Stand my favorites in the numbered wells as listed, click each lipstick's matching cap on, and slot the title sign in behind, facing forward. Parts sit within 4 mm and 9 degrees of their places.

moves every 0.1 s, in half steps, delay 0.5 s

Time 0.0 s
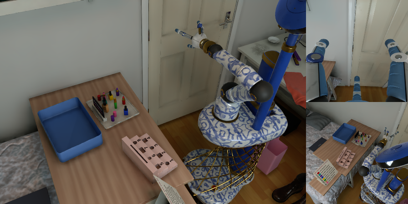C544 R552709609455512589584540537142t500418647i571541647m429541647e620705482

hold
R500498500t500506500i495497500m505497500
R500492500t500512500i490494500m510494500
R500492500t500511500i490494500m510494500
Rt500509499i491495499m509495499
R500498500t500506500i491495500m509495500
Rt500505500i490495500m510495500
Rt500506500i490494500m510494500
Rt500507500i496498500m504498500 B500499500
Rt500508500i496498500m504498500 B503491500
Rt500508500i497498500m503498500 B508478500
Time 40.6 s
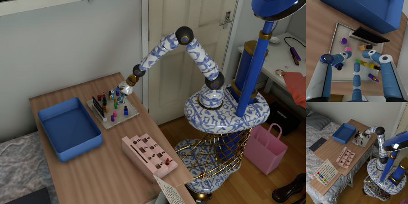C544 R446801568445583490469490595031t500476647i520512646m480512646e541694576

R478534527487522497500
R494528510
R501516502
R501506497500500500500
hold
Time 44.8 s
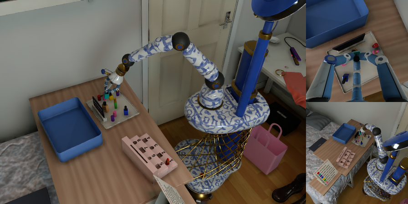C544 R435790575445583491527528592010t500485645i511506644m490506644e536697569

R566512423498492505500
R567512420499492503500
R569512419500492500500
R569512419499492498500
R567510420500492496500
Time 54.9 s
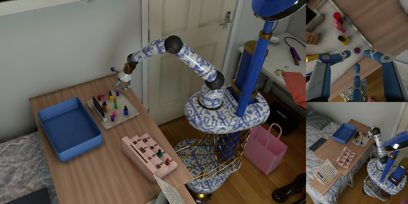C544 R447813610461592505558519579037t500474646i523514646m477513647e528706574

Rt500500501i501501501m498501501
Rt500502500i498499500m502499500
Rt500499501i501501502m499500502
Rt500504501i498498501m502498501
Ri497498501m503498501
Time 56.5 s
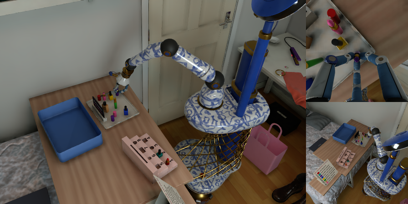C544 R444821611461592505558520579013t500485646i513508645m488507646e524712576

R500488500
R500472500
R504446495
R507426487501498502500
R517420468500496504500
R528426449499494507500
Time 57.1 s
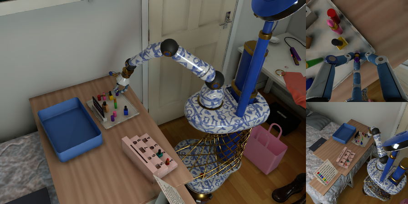C544 R444821611461592505558520579012t500485646i513508646m488507646e524712576

R537448431499490512500
R544474416499488512500
R548494410500488513500
R547504408500488513500
R546508411497488513500
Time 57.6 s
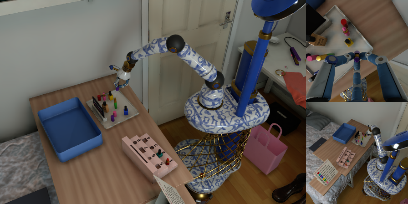C544 R447804606459591505555521581012t500485646i513508646m488507646e531703572

R546510411498488510500
R547510413500488509500
R548508410499488507500
R547504408498486505500
R547506404498486501500
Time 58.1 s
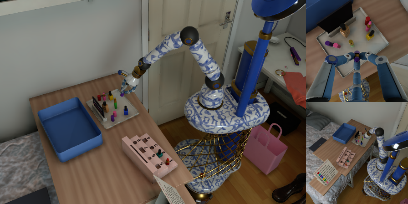C544 R459799583447585500543527586012t500485646i513508646m488507646e547689569

R547508404499486498500
R546508406500488496500
R545506409501488493500
R544504407502488490500
R546506406502486486500
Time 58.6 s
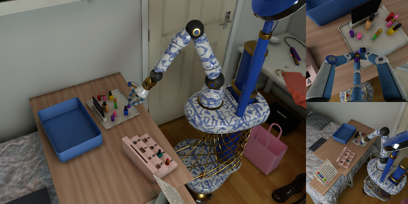C544 R471801559441581494532530590012t500485646i513508646m488507646e555686580

R544506407502486483500i488491493
R544506407504488482500e487508480
R546508406503488480500
R547508408502488478500
R545508409503488480500
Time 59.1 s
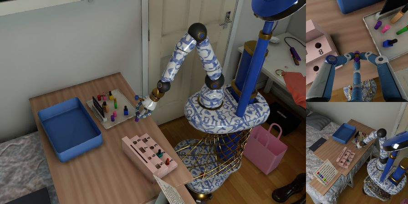C544 R484803533447584489523527594012t500485646i513508646m488507646e557684569

R542518420502490483500
R533528433502492486500
R520530460500494491500
R508528485
R502518499
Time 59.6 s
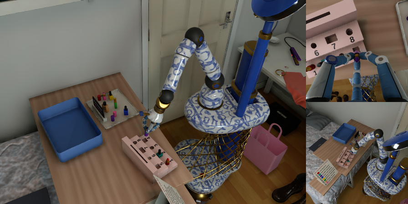C544 R497805508464592487516519597012t500485646i513507646m488507646e553687563

hold
hold
hold
hold
hold
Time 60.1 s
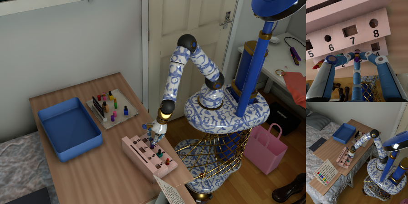C544 R504811496473595487512517598012t500485646i513507646m488507646e544693557

hold
R497502499
R497506499502500499500
R497510499
R498512501
R500514500
R501514502
R500510500
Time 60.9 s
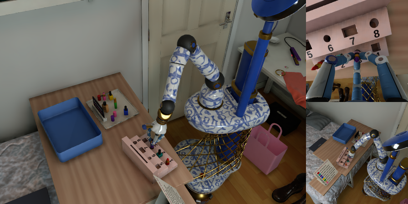C544 R504812496473595487512517598012t500485646i513507646m488507646e543694556

hold
hold
hold
R500506500
R500514500
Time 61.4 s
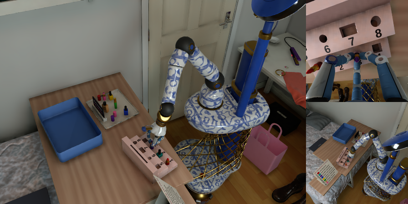C544 R503816496473596487512516598012t500485646i513507646m488507646e541695555

R500516500
R500514500
R500510500
R500504500
hold
hold
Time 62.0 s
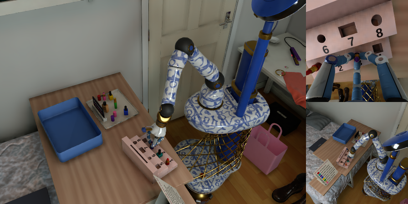C544 R503818496473596487512516598012t500485646i513507646m488507646e540696553

Rt500506498i494496497m506496497
Rt500501500i499500500m501500500
Rt500499500i501500500m499500500
Rt500498500i501501500m499501500
Rt500498499i502501499m498501499
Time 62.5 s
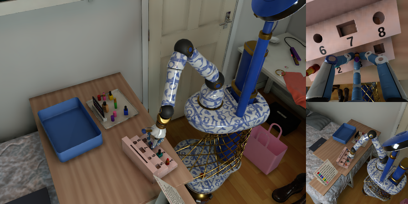C544 R503820496473596487512516598012t500485646i513507646m488507646e540697552

Rt500498499
Ri502501500m498501500
Rt500499500m497502500
Rt500498501i502501501m497502501
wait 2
R500486500
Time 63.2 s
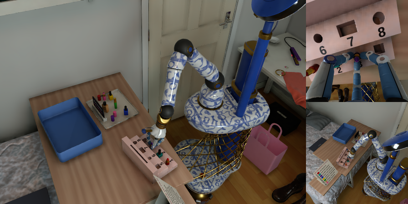C544 R503820496473595487512516598019t500482646i515509645m486508645e540697552

R499470503t500497500i503502500m497502500
R494446514499500503500t500496500m496502500
R487430527497498508500i503502500
R475438556494498514500
R462460578491498518500
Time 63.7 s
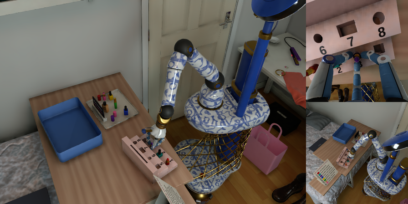C544 R503820496473596487512516598024t500480646i517510646m483510646e540697552

R457480587492498520500
R458490585493496522500
R464494577494496519500
R470496572495498512500
R469498570496498509500e489504562
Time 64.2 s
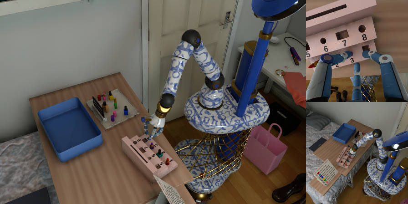C544 R499805505466593484510521597032t500476646i520512646m479512646e549689561

R462494578498498510500
R456492588499498507500
R450492596500496504500
R450492598500496500500
R451492597503496496500
